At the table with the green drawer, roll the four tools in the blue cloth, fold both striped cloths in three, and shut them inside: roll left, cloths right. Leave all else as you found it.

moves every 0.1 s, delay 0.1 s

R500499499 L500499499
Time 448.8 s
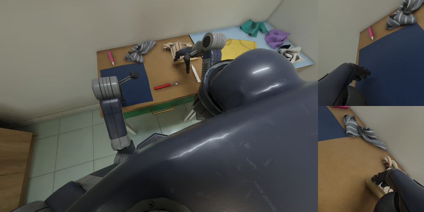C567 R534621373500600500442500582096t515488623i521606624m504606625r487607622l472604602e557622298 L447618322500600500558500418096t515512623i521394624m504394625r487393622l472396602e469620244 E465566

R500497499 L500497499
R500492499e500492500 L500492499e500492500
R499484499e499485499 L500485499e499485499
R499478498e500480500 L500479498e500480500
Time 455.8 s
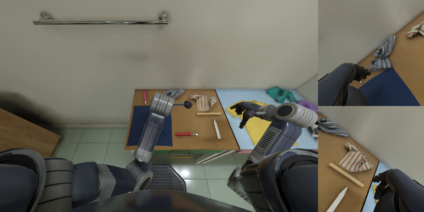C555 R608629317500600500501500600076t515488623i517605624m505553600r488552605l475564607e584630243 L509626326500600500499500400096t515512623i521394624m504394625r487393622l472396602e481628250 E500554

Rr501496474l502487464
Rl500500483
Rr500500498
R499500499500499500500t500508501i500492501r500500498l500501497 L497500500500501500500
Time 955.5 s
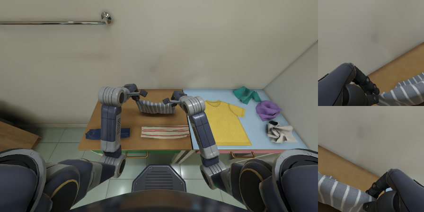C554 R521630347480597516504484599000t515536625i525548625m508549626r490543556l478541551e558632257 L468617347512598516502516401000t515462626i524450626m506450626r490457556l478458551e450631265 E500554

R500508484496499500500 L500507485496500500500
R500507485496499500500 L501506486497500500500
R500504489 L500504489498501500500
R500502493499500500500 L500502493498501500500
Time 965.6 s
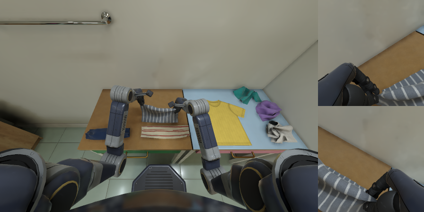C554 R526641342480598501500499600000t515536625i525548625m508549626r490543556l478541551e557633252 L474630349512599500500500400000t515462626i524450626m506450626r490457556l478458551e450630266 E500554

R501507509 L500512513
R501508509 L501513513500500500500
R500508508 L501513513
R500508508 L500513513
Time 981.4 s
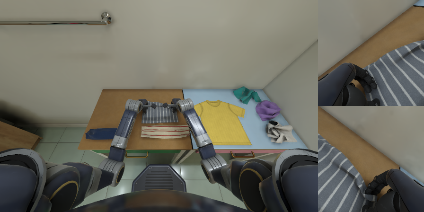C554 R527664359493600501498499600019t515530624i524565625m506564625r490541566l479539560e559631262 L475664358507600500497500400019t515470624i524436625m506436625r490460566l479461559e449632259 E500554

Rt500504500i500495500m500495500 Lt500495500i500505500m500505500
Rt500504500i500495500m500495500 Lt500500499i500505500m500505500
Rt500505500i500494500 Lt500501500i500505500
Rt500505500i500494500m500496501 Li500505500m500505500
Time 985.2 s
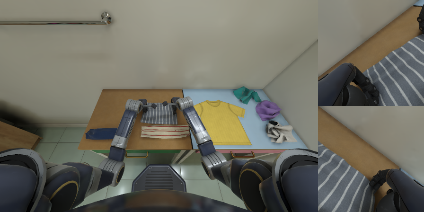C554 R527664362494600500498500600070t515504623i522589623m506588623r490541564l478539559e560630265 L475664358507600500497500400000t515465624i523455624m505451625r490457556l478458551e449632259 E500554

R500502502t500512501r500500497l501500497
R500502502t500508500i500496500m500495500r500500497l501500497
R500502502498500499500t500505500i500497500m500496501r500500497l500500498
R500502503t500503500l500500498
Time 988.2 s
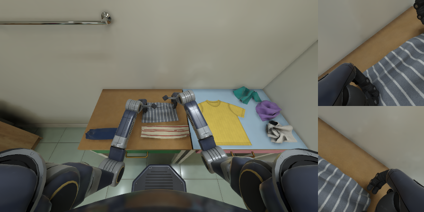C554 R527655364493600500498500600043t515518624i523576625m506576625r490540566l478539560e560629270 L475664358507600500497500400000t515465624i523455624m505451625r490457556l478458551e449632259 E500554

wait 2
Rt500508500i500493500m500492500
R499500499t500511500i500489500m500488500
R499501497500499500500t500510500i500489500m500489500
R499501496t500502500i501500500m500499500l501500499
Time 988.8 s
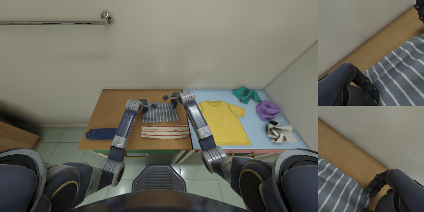C554 R527655364493600500498500600026t515526624i523568625m506567625r490540566l478539560e560629270 L475664358507600500497500400000t515465624i523455624m505451625r490457556l478458551e449632259 E500554

R500501495500499500500t501506499i500498500m500498499r500500497l501500497
R500501495500498500500t500498500i500501500m500499500r500499500l501500500
R499501495t500502500i500497500m500497500r499500500l500500501
R499501496500499500500t500500501m500499501r500500502
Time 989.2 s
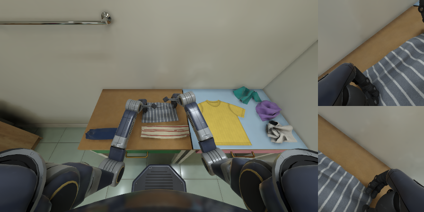C554 R526656363493600499496500600020t515530624i524566625m506565625r490540564l479539558e560629268 L475664358507600500497500400000t515465624i523455624m505451625r490457556l478458551e449632259 E500554

R499501496500498500500t500502500i500499500m500499500
R499502496t500506499i499497500m500497499r500500498l500500498
R500505496t499500500i500499500m500501500r500500501l501500500
R500508497t500498500m500501500r500500501l500500501
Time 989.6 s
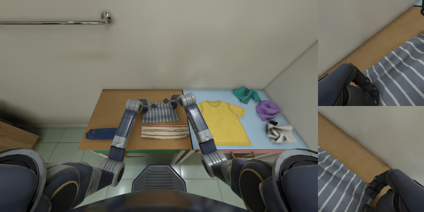C554 R526657361493600499494500600015t515533624i523564625m506562625r490540565l479539559e560630266 L475664358507600500497500400000t515465624i523455624m505451625r490457556l478458551e449632259 E500554

R500510499t500497501r500500501l500500501
R500512499
R499512499
R499511499500499500500
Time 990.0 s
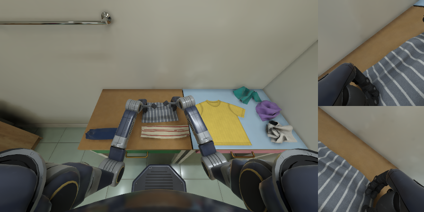C554 R526662360493600499494500600019t515530624i524564625m506564625r490540566l479539560e560631264 L475664358507600500497500400000t515465624i523455624m505451625r490457556l478458551e449632259 E500554

R500509499m500501501
R500506500
hold
hold
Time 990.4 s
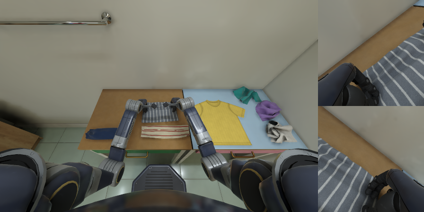C554 R526664361493600499493500600019t515529625i524564625m506563625r490540566l479539560e559631264 L475664358507600500497500400000t515464624i523455624m505451625r490457556l478458551e449632259 E500554

Rt500506500i500496501m500496501
hold
Ri500495500m500495500
Rt500506499i500493499m500495500
Rt500507499i500493499m500495500
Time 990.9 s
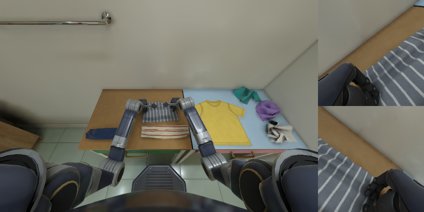C554 R526664361493600500493500600012t515532625i524560626m506559625r490540566l479539560e559631264 L475664358507600500497500400000t515464624i523455624m505451625r490457556l478458551e449632259 E500554

Rt500502500i500494500m500495500
Ri500495500m500495500
Ri500495499m500495500
Ri500494499m500495500
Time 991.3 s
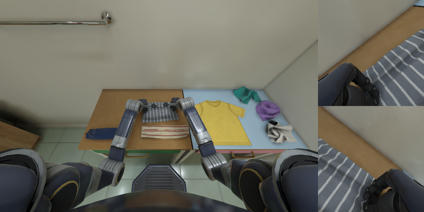C554 R526664361493600500493500600003t515535625i524553626m506553625r490540566l479539560e559631264 L475664358507600500497500400000t515464624i523455624m505451625r490457556l478458551e449632259 E500554

Rm500495500
Rt500505499i499500500m500499500
Rt500511497i498498499m499497498r500500498l500500498
Rt501513497i498497499m499496498r500500497l501500497
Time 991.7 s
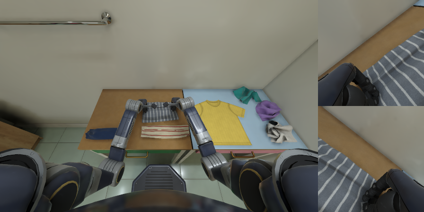C554 R526664361493600500493500600000t515535625i524548625m507549625r490540566l479539560e560631264 L475664358507600500497500400000t515464624i523455624m505451625r490457556l478458551e449632259 E500554

Rr500500497
Rt501511497r500500497l501501497
Ri500498499r500500497
Rr500500497l500500498
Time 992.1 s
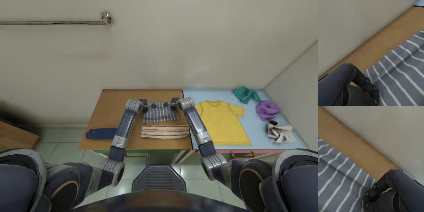C554 R526664361493600500493500600000t515538625i523547625m506549625r490540563l479539556e559631264 L475664358507600500497500400000t515464624i523455624m505451625r490457556l478458551e449632259 E500554

Rr500500497l500500498
Rl500500498
Rr500501497l500501498
Rl500501498
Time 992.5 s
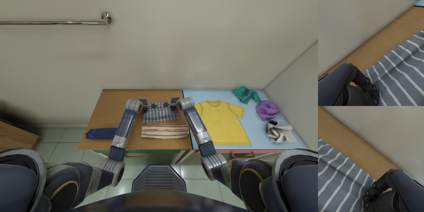C554 R526664361493600500493500600000t515538625i523547625m506549625r490540559l479540553e559631264 L475664358507600500497500400000t515464624i523455624m505451625r490457556l478458551e449632259 E500554

hold
Rr500501499l500501499
Rl500501499
Rr499501499
Rr499501499
Rr499502499
hold
Rr500501500
R501503499 L499503499
R501501499500501500500 L499500499
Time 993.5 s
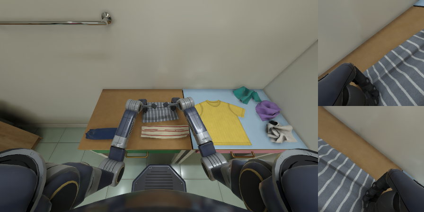C554 R526664361493600500493500600000t515538625i523547625m506549625r490543556l478542551e559631264 L475664358507600500497500400000t515464624i523455624m505451625r490457556l478458551e449632259 E500554

R501496498500502500500 L500496498500499500500
R500490498500502501500 L500490498500498500500
R500485497500502501500 L500485497500498500500
R500483496 L500483497
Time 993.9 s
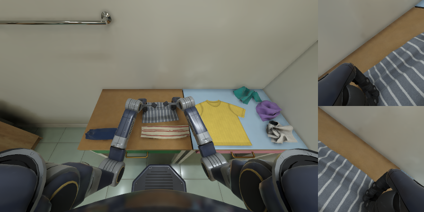C555 R526661360492600500495500600000t515540624i524548625m506547625r490543556l478542551e559631263 L475661356507600499499499400000t515463623i523454624m505450625r490457556l478458551e449632258 E500554

R500483496500501501500 L500483496500499500500
R500484496 L500483496
R500484496 L500484496
R500483495i499498499m500499499 L500484496
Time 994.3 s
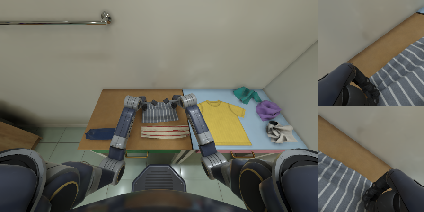C554 R526654358491600500497500600000t515540624i524548625m506547625r490543556l478542551e559631264 L475654355507600500500500400000t515463623i523454624m505450625r490457556l478458551e450632260 E500554

R500484494 L500484494
R500484493t500503499i499500500m500501500r500500501l501500501 L500484493
R500484492r500499502l501499502e504498504 L500485493
R500485492r500499503l501499503 L500485493
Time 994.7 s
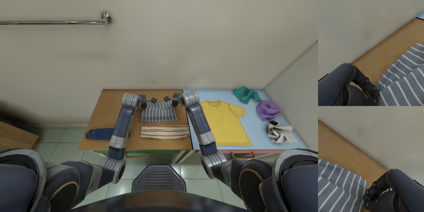C554 R526648356491600500497500600000t515541624i524550625m506548625r490543556l478542551e560630265 L475648353507600500500500400000t515463623i523454624m505450625r490457556l478458551e450632261 E500554

R500486492r500499503l500499502 L500486492
R500487491i500498499l500499502 L500487490
R500488489 L500488488
R500490486 L500490486
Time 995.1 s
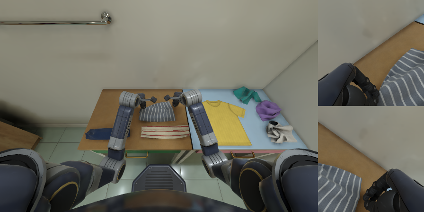C555 R526641352491600500496500600000t515541624i524550625m506549625r490542560l478540554e560630265 L475641349507600500500500400000t515463623i523454624m505450625r490457556l478458551e450632261 E500554

R500492485 L500492486
R500493486 L500493486
R499494488 L500494488
R499496492 L500496492
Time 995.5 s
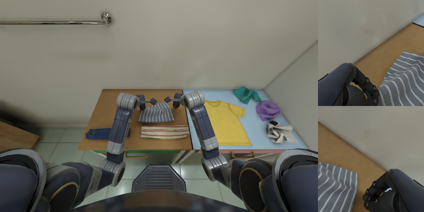C554 R526637346491600500497500600000t515541624i524550625m506549625r490542560l478540555e560631263 L475637344507600500500500400000t515463623i523454624m505450625r490457556l478458551e450632259 E500554

R500498495 L500498495
hold
hold
hold
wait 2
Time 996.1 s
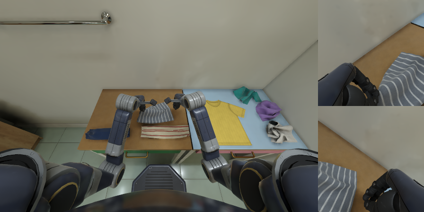C554 R526636345491600500497500600000t515541624i524550625m506549625r490542560l478540555e560631262 L475637342507600499500499400000t515463623i523454624m505450625r490457556l478458551e449632258 E500554

hold
R499501501500499500500
R497504502500498500500t500498500i500503500m500504500r500499501l501500501
R496509505500497500500t500489501i501513501m501514501r500498503l501499502
R494513507500495500500t500482500i500517501m501522501r500498504l500499504
R493514508501494500500t500484500i500518500m500518500l500499504
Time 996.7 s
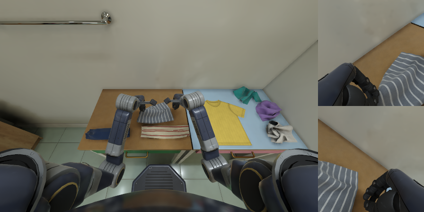C554 R525639346491600499494500600001t515538624i524554625m506554625r490541561l479540556e560631262 L475637342507600499500499400000t515463623i523454624m505450625r490457556l478458551e449632258 E500554

R493515509501494500500r500500502l500500502
R493516509500494500500r500500502l500500501 L500499499
R493515508500495500500
R493514507500496500500r500501501
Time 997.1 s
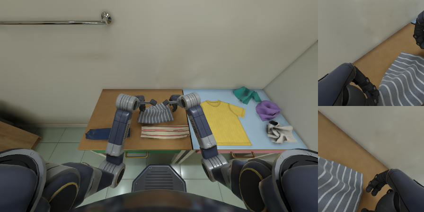C554 R522646351491600498484500599034t515522624i524571625m506572625r490540565l478539559e560631263 L475637342507600499500499400000t515463623i523454624m505450625r490457556l478458551e450632258 E500554

R493513506501496500500
R493512504501497500500
R493512503500498500500
R494512504500498500500
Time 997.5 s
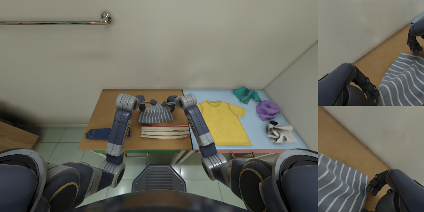C554 R519651353492600498479500598035t515522624i524572625m506572625r490540566l478539559e560631264 L475637342507600499500499400000t515463623i523454624m505450625r490457556l478458551e450632258 E500554

R495512503500498500500
R496511502501498500500
R498510501
R499510499
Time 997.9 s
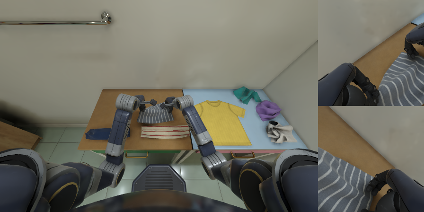C554 R517658355492600498475500597035t515522624i524572625m506572625r490540566l478539559e560630264 L475637342507600499500499400000t515463623i523454624m505450625r490457556l478458551e450632258 E500554

R500510499
R500510499
R500508500
R500505499
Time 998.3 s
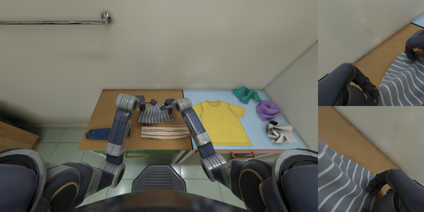C554 R516662356492600498475500597035t515522624i524572625m506572625r490540566l478539559e559631263 L475637342507600499500499400000t515463623i523454624m505450625r490457556l478458551e450632258 E500554

R500503499
hold
hold
Rt500504500i500496500m500497501
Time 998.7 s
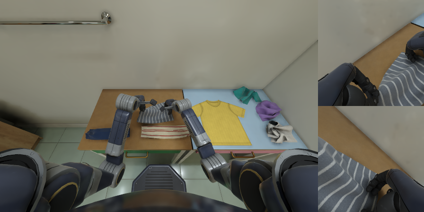C554 R516664356492600498475500597035t515522624i524572625m506572625r490540566l478539559e559631262 L475637342507600500500500400000t515463623i523454624m505450625r490457556l478458551e450632258 E500554

R500502500i500495500m500496500
R500502501t500504500i500495500m500496500
R500501501t500504500i500495500m500496500
R499501502i500495500m500496500
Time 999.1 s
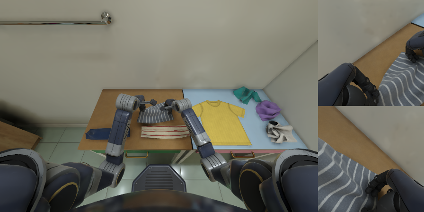C554 R516664356492600498475499597028t515525624i524567625m506568625r490540566l478539559e559631263 L475637342507600499500500400000t515463623i523454624m505450625r490457556l478458551e450632258 E500554

R499501502t499504500i500495500m500496500
R499501502t500504500i500495500m500496501
R499501502t500505500i500495500m500496501
R499501503t500505500i500494500m500496500
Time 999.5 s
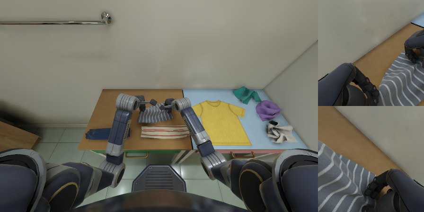C554 R516664358492600498475500597018t515528624i524560626m506562625r490540566l478539559e559630264 L475637342507600499500499400000t515463623i523454624m505450625r490457556l478458551e450632258 E500554

R499501503t500505500i500494500m500495500
R499501502t500505500i500494500m500496500
R499501502t500506500i499494500m500496501
R499501502t500506499i499494499m500495500
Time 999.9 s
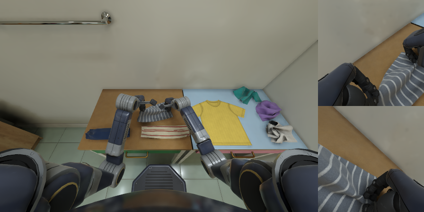C554 R516664359492600498475500597008t515532625i524554626m506557625r490540566l478539559e559630266 L475637342507600500500500400000t515463623i523454624m505450625r490457556l478458551e450632258 E500554

R499501502t500507499i499493498m500495500
R499502501t500503499m500494499
R500502501m500494499
R500502500m500494499
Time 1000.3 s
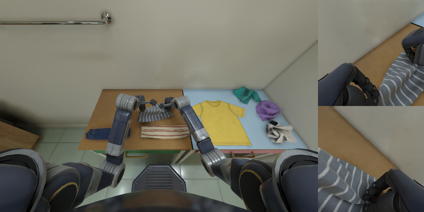C554 R515664361492600498475500597004t515532625i524550625m506553626r490540566l478539559e559630267 L475637342507600499500500400000t515463623i523454624m505450625r490457556l478458551e450632258 E500554

Rt501506499i499499500m500499499
Rt501511497i499497499m500497498r500500499l501500499
Rt501516496i498495498m499495497r500500497l501501497
hold
Rr500500497l501500497
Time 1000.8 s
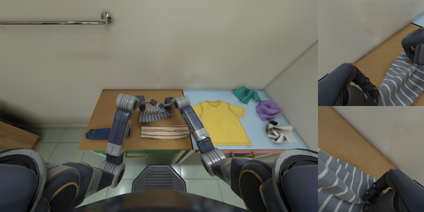C554 R515664361492600498475500597002t515533625i524549625m507552626r490540565l479539558e559629268 L475637342507600499500499400000t515463623i523454624m505450625r490457556l478458551e450632258 E500554

Rr500500497l500500498
Rl500500498
Rr500500497l500500498
Rl500500498
Rt501508497i499500499m500500498r500500499l501500500
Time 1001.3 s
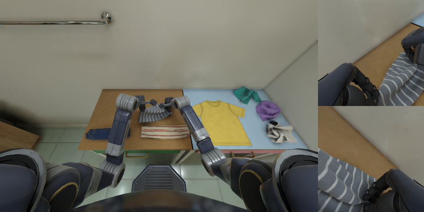C554 R515664361492600498475499597001t514534625i524550625m506552626r490540560l479540554e559629268 L475637342507600499500499400000t515463623i523454624m505450625r490457556l478458551e450632258 E500554

R501502498t501496499i501514502m501511500r500500502l500500502
R501502496t501488500i500520501m500519500r500500506l500499506
R501501496t500485500i500518500m500519500
R501501496t500486500i499517498m500515500r500500504
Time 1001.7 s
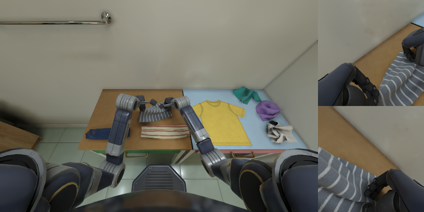C554 R515664360492600498475499597021t515528624i524563626m506565625r490540563l479539557e559630267 L475637342507600499500499400000t515463623i523454624m505450625r490457556l478458551e450632258 E500554

R501501495t500490500i499513498m500510500
R501501495t500493500i499507499
R501501495i500499500
R501501495t500504500i501500501m500501500
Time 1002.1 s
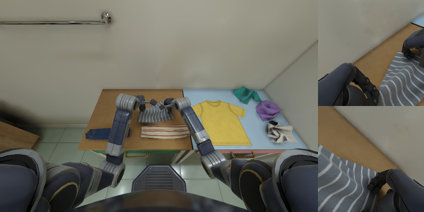C554 R516664359492600498475499597043t515519624i523578624m506576625r490540566l479539559e559630265 L475637342507600499500499400000t515463623i523454624m505450625r490457556l478458551e450632258 E500554

R501501495t500510499i500498500m500497500r500500498l500501499
R501501495t501512499i500497500m500495500r500500497l501500497
R501501495l501501497
R501501495t500506499i500497500m500496500r500500497
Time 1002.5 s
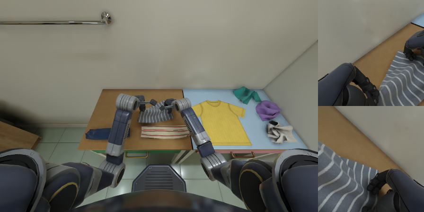C554 R516664357492600498475500597030t516529623i523574625m506573624r490540563l479539557e559631264 L475637342507600499500499400000t515463623i523454624m505450625r490457556l478458551e450632258 E500554

R501501495t500502500r500500497l501500498
Rt500500501l500500498
R501500497t500498501r500501497l500500498
Rr499501499l500501499
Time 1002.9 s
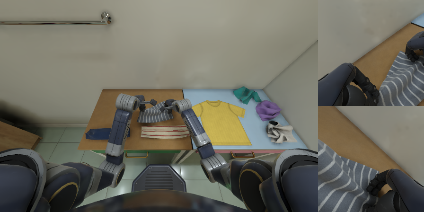C554 R516664356492600499475499597024t516532623i523572625m506571624r491540560l479540555e559631262 L475637342507600499500499400000t515463623i523454624m505450625r490457556l478458551e450632258 E500554

Rl500501500
Rt499497501m500500501r500500502l500500501
Rr500500502l500499502
Rt500499500r500500503l500499502
R500499499t500504499i500497500m500497500r500500501
R499497500t500507498i500496500m500496499r500501498l500501498
R499493501t500507498i500496500l501501498
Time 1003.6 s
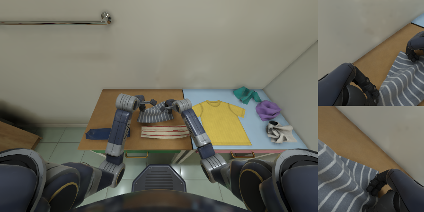C554 R517664355492600498475500597025t515531624i523572625m506570625r490541562l478539556e559631262 L475637342507600499500499400000t515463623i523454624m505450625r490457556l478458551e450632258 E500554

R499489502500499500500t500505499i500497500m500497499r500500497l501501498
R498488504500498500500r500501497l501501498
R498490506500496500500t499489502m500501501r500500503l500499502
R497494507500494500500r500499504l500499503
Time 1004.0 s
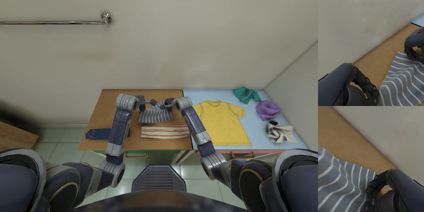C554 R516661356492600498474500597014t516537622i523567625m506566624r490541559l479541554e559630265 L475637342507600499500499400000t515463623i523454624m505450625r490457556l478458551e450632258 E500554

R497497509500493500500i501500501r500499503
R496499509500493500500r500500502l500500502
R496500509500494500500r500500502l500500502
R497502506500495501500
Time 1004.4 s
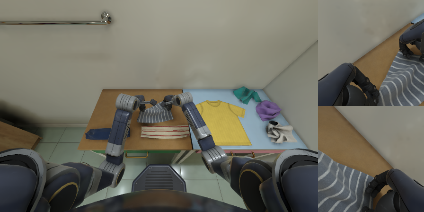C554 R515659361492600497464500593025t514527624i524567626m506567625r490541562l479540557e560628270 L475637342507600499500499400000t515463623i523454624m505450625r490457556l478458551e450632258 E500554

R498504503500497501500r500500502l500500502
R500506501501499500500r500500502
R500509500
R500509499
